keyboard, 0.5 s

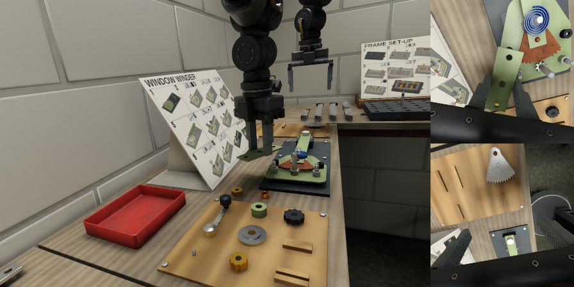R 317 93 851, 0 100 0, 91 0 -42, 110. L 85 185 533, 0 100 0, 58 0 -82, 37. Base. Camera 1126, -3 29 96, 99 11 0

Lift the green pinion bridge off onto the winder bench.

L> a30 f56 w17 q27 x10
